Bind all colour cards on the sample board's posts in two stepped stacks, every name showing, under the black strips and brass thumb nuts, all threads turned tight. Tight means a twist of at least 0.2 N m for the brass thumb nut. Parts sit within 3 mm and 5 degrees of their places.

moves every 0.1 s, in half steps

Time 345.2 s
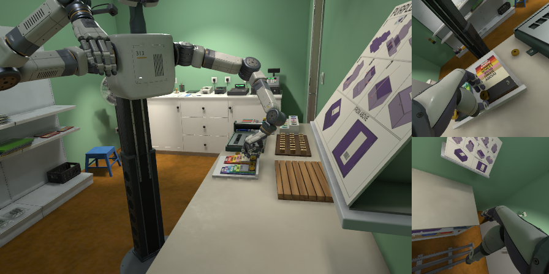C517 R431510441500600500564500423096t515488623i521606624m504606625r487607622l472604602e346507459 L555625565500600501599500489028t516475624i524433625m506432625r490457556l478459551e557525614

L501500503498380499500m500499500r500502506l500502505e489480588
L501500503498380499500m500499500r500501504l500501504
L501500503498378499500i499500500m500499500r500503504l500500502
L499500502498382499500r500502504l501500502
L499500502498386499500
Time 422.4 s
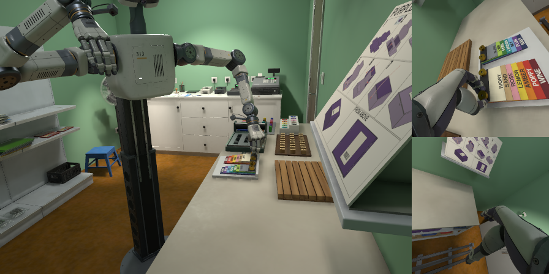C517 R431510442500600500564500423096t515488623i521606624m504606625r487607622l472604602e346507459 L558627583500600501484499599018t516471624i523437625m506438625r490457556l478458551e542514655

L501500498499512502500
L501500498497512501500t498486496
L501500498498510499500
L501500498500510500500
L501500498500512500500
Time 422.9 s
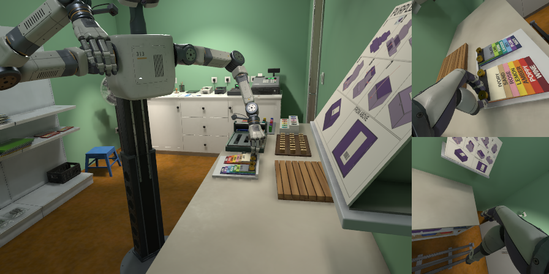C517 R431510442500600500564500423096t515488623i521606624m504606625r487607622l472604602e346507459 L558627583500600500494500600018t516471624i523437625m506438625r490457556l478458551e541516656

L499500497500512500500
L499498497500512500500
L501498498500512500500
L501500498499510502500t497486496m500503499
L499500497500506500500
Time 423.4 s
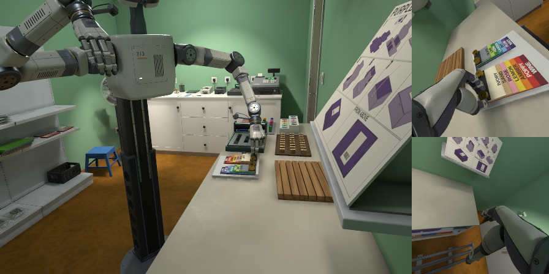C517 R431510442500600500564500423096t515488623i521606624m504606625r487607622l472604602e346507459 L559627584499600500504500600018t516471624i523437625m506438625r490457556l478458551e541517656

hold
hold
L499500497500508500500e492510505
L499500497500544500500e495526497
L499500497500584500500
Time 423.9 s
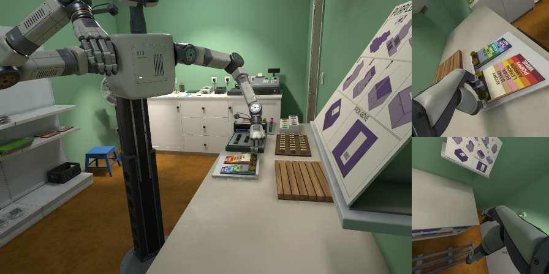C517 R431510442500600500564500423096t515488623i521606624m504606625r487607622l472604602e345506459 L559627583500600500517500599018t514470624i523437625m506438625r490457556l478458551e540519656

L498500496499606502500
L497500498501604503500
L498500499502568501500
Lt495486496i500506498
L497500501500506500500
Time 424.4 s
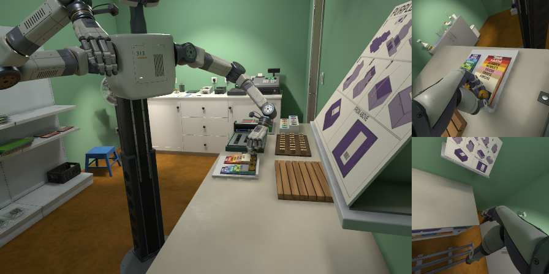C517 R432510442500600500564500423096t515488623i521606624m504606625r487607622l472604602e346506459 L559627583500600500574500567017t517470624i524436626m505439624r490457556l478458551e541531649

hold
L497500498
L497500498t493488496m501502499
hold
L497500498500524500500
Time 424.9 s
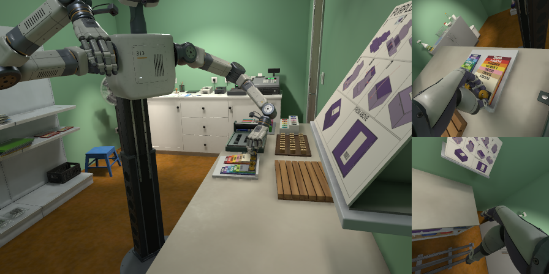C517 R432510442500600500564500423096t515488623i521606624m504606625r487607622l472604602e346506459 L559627583500600500574500567017t516470624i524437625m506438625r490457556l478458551e541531649

L496500500500566500500
L497500498502600501500
L497500498502612501500
L499500494500590500500
L498500496502546501500
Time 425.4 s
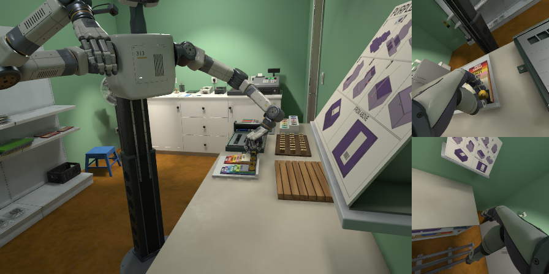C517 R432510442500600500564500423096t515488623i521606624m504606625r487607622l472604602e346506459 L559627583500600500600500501017t513469624i524436625m506438625r490457556l478458551e544539637

Lt498487496i498507498
L497500501500504500500
hold
hold
Lt499487496
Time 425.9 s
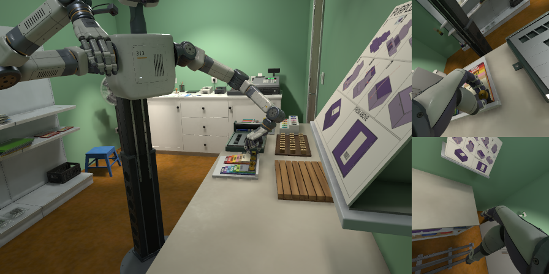C517 R431510442500600500564500423096t515488623i521606624m504606625r487607622l472604602e346506459 L559627583500600500600500495018t513470624i524436625m506438625r490457556l478458551e545540636

Lt500490497i499506498
Lt500497499i500502500m500501500
Lt499501500i500499500m500499500
Lt499503500i500497500m500496500
Lt499504500i500495500m500494500
L500500500
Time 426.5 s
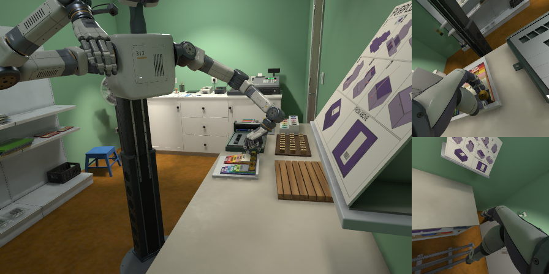C517 R431510442500600500564500423096t515488623i521606624m504606625r487607622l472604602e346506459 L558627583500600500600500494025t513473624i524433625m506435625r490457556l478458551e545540636

Li500498500
Lt501501500m500499500r500502504l500502504
L500500500500494500500t502501500m500499500r500501504l500501503
L502498501500464500500r500502507l501502506
L503496502500434500500l501500503
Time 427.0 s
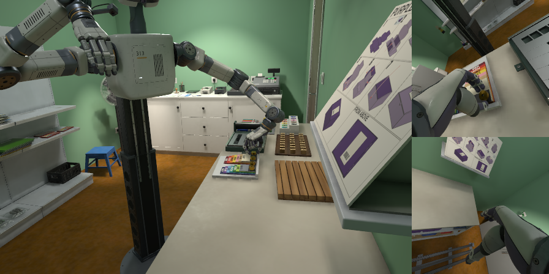C517 R431510441500600500564500423096t515488623i521606624m504606625r487607622l472604602e345506459 L558627583500600500600500503029t514475624i524431625m506431625r490459560l478460554e544539637

L503500502500416500500r500500504l500500503
L502504501500416500500r500500502l500500502
L500504500500444500500r500500502
hold
Lm500499500r500500501l501500501
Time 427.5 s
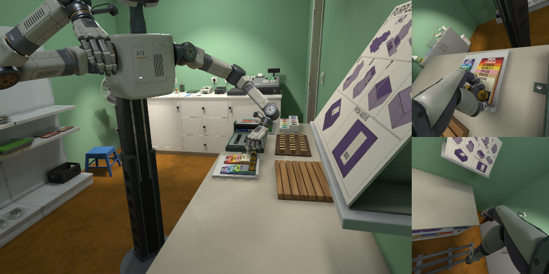C517 R431510442500600500564500423096t515488623i521606624m504606625r487607622l472604602e346506459 L559627583499600501584500554030t515476624i524431625m506431625r490460565l478460558e542534646

Lr500500501
Ll500501501
Lt500496500i500505500m500509500l500501501
hold
Lt500496500i500505500m500504500
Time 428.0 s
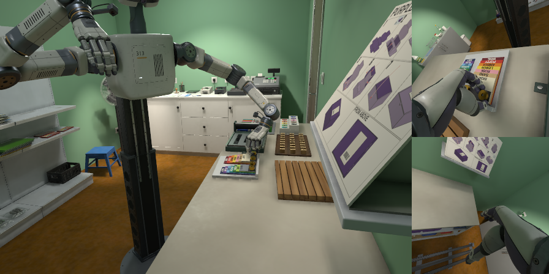C517 R431510442500600500564500423096t515488623i521606624m504606625r487607622l472604602e346506459 L559627583500600500584500553023t515473624i524435625m506437625r490460566l478461560e542534646

Lt500496500i500505500
Lt501496499i500502499m500503499
L502500501t501487497i499506498m500507498r500500497l501499498
Lt501487496
Lt501485496i498507498m500508497r500500497l501500497
Lt501485495i498508497r500500497l500500498
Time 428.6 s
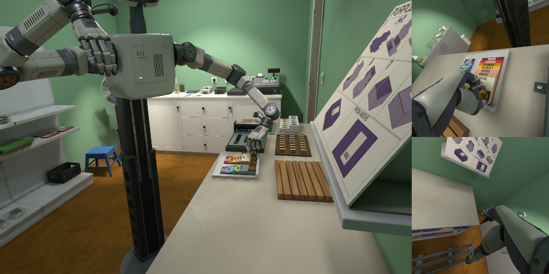C517 R431510442500600500564500423096t515488623i521606624m504606625r487607622l472604602e346506459 L559627583500600500585500553018t515470624i524437625m506437625r490460563l479461557e542534646

Ll500500498
L500500500500520500500r500500497l500500498
L500500500500558500500i499508498r500500497l501499498
L500500500500566500500
L500498500500538500500r500499497l500499498
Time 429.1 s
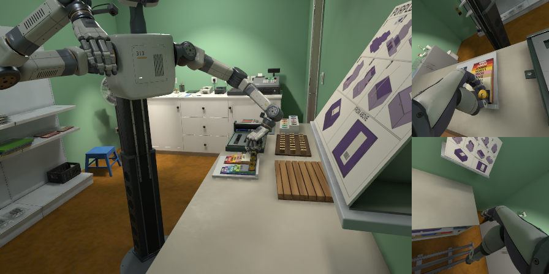C517 R431510441500600500564500423096t515488623i521606624m504606625r487607622l472604602e346506459 L559627583500600500597500523018t516470624i523436625m506438625r490460559l479459554e543538641

hold
L499500502501502498500
Lt499483495i499510497m499509496r500499498l500499498
Lt500481493i499511496m499511495
Lt500478492i499512496m499512495r500499499
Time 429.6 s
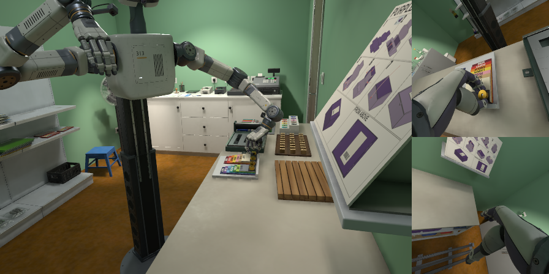C517 R431510442500600500564500423096t515488623i521606624m504606625r487607622l472604602e346506459 L559627583500600500598500521017t516470624i524437625m505438625r490458556l478458551e543538640

L500498500500504500500i498511496m500511495r499498499
L500498500500524500500
L500498500500544500500
L500498500500538500500
Lt499485495i499507498m500507497
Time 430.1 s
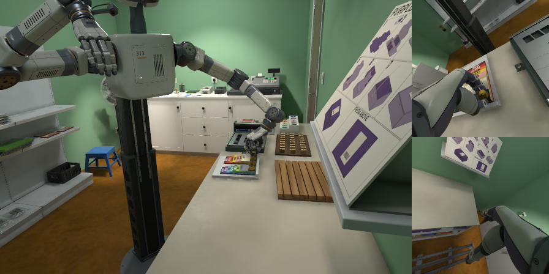C517 R431510441500600500564500423096t515488623i521606624m504606625r487607622l472604602e346506459 L559627583500600500600500499017t516470624i523437625m506438625r490457555l478458551e544540637

Lt499486496
Lt499483494i499509497m500509496
Lt499481494i499511497m500510496
Lt500478492i498512496m500511495
hold
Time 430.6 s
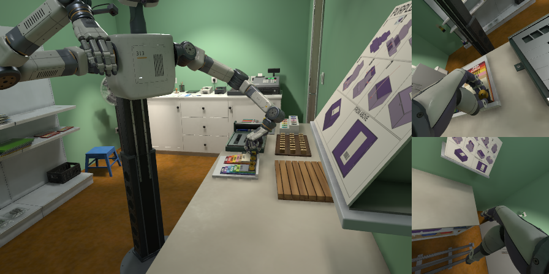C517 R431510442500600500564500423096t515488623i521606624m504606625r487607622l472604602e346506459 L559627583500600500600500499017t515470624i524437625m506438625r490457555l478458551e544540636

L499500502500514500500i498511496
L499500502500538500500
L500498500500542500500
L500498500502526501500
hold
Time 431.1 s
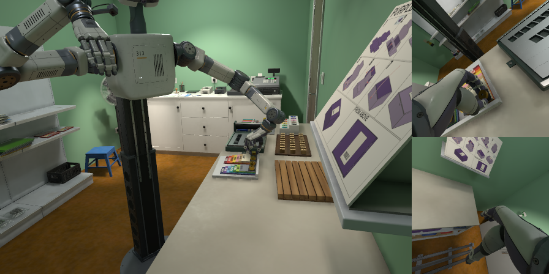C517 R431510441500600500564500423096t515488623i521606624m504606625r487607622l472604602e346506459 L559627583500600501597500477017t515470624i524437625m506438625r490457555l478458551e545541633

hold
L501498503498526499500
L501498503498546499500
L499500502500538500500t499479492
hold
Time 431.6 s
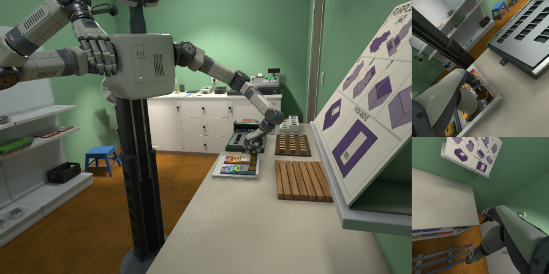C517 R431510441500600500564500423096t515488623i521606624m504606625r487607622l472604602e346506459 L558627583500600500590500456016t514469623i524437625m506439624r490457555l478458551e546542631

hold
hold
L501498503501526498500
L501498503501546498500
L501498503500538500500
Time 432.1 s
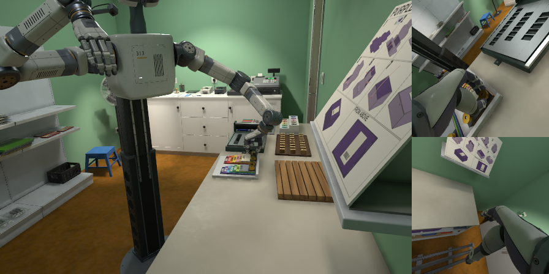C517 R431510441500600500564500423096t515488623i521606624m504606625r487607622l472604602e346506459 L558627583500600500579500439016t513469623i524437625m506440624r490457555l478458551e546542629

L503498502500516500500
hold
hold
L502498504500526500500
L502498504500546500500
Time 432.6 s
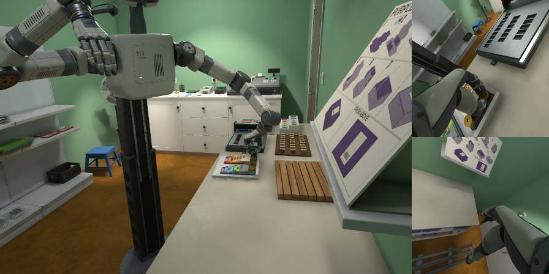C517 R431510442500600500564500423096t515488623i521606624m504606625r487607622l472604602e346506459 L558627583500600500570500428016t513469623i524437625m506440624r490457555l478458551e546542628

L502498504501538498500
L503498502501516498500t502480493i498513496m500509496
hold
hold
hold
hold
